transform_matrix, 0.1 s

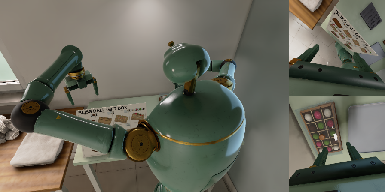R 411 -384 170, 1 0 -100, -89 46 -1, 60. L 425 277 433, 0 0 -100, 0 -100 0, 110. Base. Camera -240 399 891, 65 -46 -61, -60 -80 -3
right matrix: -0.455 -0.890 0.009 0.411 -0.890 0.455 0.002 -0.384 -0.006 -0.008 -1.000 0.170; gripper: 0.060
left matrix: 1.000 0.001 0.004 0.425 0.001 -1.000 -0.002 0.277 0.004 0.002 -1.000 0.433; gripper: 0.110
base: 0.000 0.000 0.000

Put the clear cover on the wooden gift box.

right matrix: -0.456 -0.890 0.001 0.405 -0.890 0.456 0.006 -0.377 -0.005 0.002 -1.000 0.174
